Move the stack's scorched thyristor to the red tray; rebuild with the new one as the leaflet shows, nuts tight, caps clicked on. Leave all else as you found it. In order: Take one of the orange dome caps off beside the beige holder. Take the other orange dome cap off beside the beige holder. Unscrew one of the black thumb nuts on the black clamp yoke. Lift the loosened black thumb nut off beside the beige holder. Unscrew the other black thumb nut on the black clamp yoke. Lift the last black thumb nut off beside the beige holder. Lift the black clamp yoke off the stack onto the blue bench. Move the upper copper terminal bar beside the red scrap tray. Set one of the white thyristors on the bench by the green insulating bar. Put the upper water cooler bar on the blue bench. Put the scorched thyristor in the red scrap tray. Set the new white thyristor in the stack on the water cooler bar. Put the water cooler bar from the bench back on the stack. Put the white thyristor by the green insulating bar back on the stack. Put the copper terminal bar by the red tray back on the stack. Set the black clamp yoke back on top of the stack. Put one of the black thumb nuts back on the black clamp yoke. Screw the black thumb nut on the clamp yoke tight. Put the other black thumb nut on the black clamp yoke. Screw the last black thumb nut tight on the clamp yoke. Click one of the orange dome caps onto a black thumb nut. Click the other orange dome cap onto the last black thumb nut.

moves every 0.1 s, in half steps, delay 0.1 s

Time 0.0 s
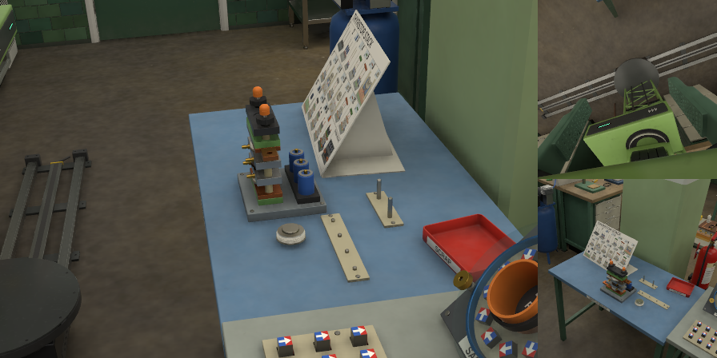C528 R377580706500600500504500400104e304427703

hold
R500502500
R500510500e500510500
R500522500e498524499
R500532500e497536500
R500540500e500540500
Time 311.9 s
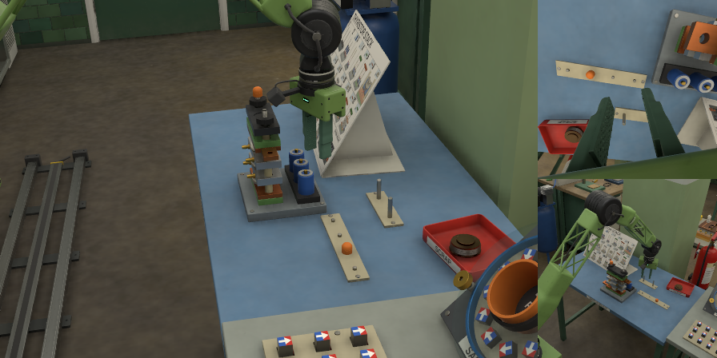C528 R517660563499600500445499583036e428520567

R540570430
R535576437
R531580446
R522574462
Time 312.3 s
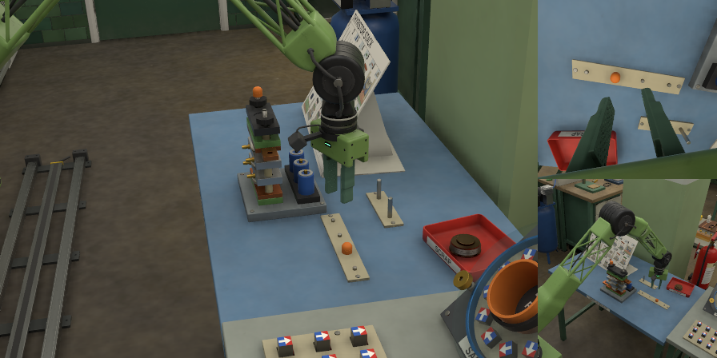C528 R526675549499600500445499583036e440532558

R513560478
R504536491
R501516498
hold
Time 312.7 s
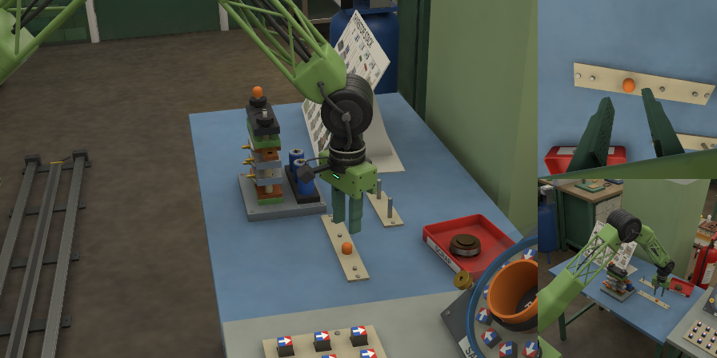C528 R528687544500600500445500583036e447541554

hold
hold
hold
R500516500
R500532503
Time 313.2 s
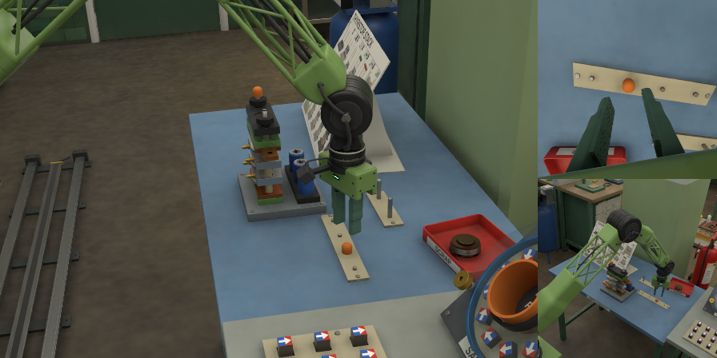C528 R528687544500600500445500583036e448542554

R500548503
R500550503
R500544500
R500530500
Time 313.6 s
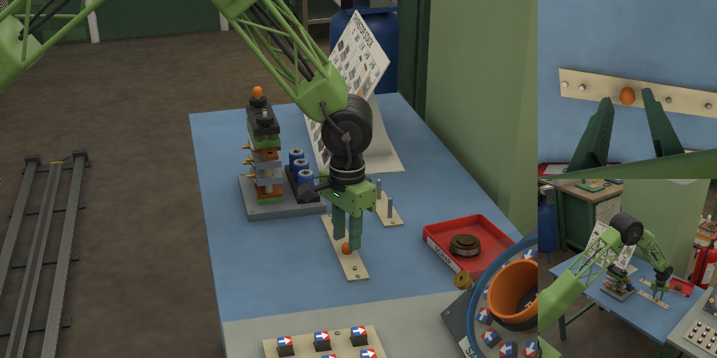C528 R528697545500600500445500583036e451546554

R500514500
R500508500
hold
hold
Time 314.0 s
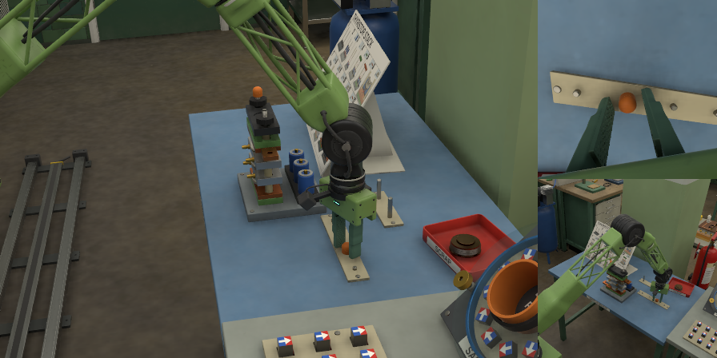C528 R528700545500600500445500583036e453549553

R500498500500500500464
hold
R500500500
hold
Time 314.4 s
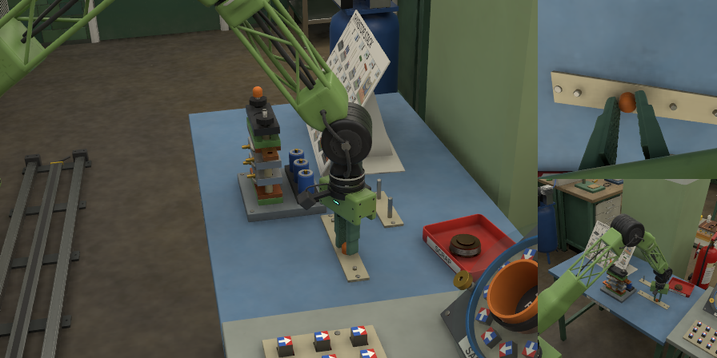C528 R528699545500600500445500583019e453549553

hold
hold
R500498500
R500478500
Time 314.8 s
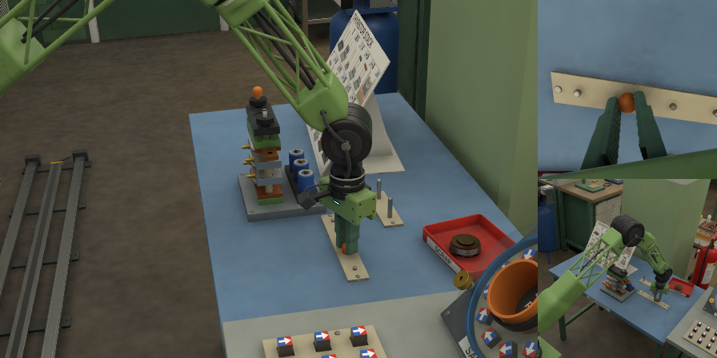C528 R528699545500600500445500583019e453549553

R498452503
R487428515
R476418530
R467414543
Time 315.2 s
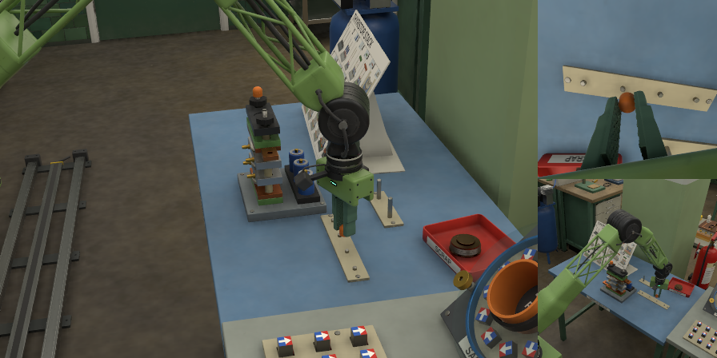C528 R526688547500600500445500583019e449542555

R461414551500500500500
R455416557
R452418557
R454422558
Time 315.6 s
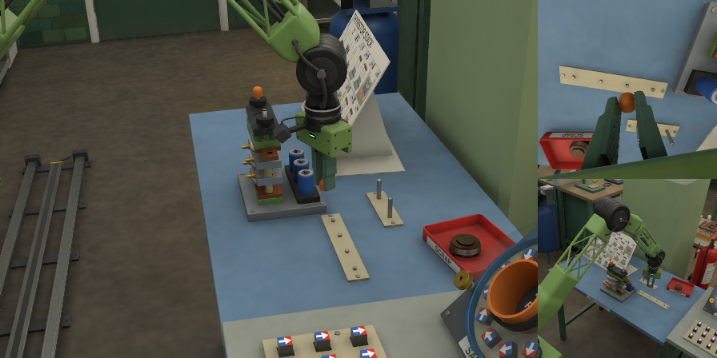C528 R516667560501600500445501583019e432524564

R455424561
R452424561
R451424563
R448428564
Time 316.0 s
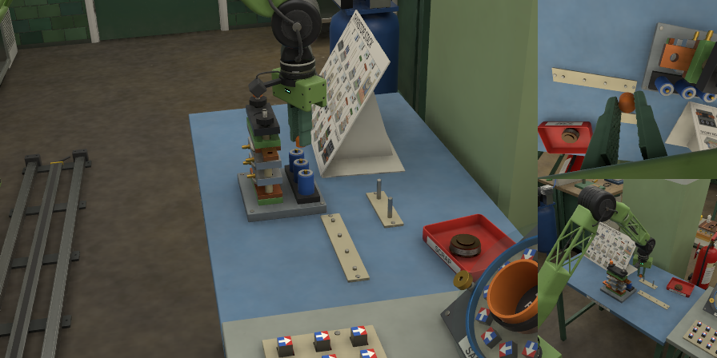C528 R507653571501600500445501583019e421515569

R448430564
R451436563
R454446558
R465468546500500500500
